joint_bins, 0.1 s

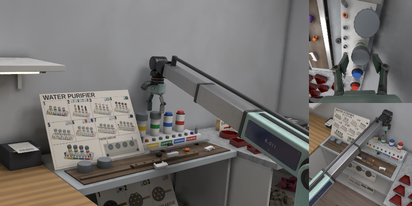R joints 11 102 260 260 0 -102 69, 990 -178 160, 0 0 -100, 98 19 0, 66. Torso joints 546. Base. Camera -327 943 495, 75 -63 -17, -64 -77 6

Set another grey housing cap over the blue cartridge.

124 131 124 124 128 125 116 175 128 128 128 128
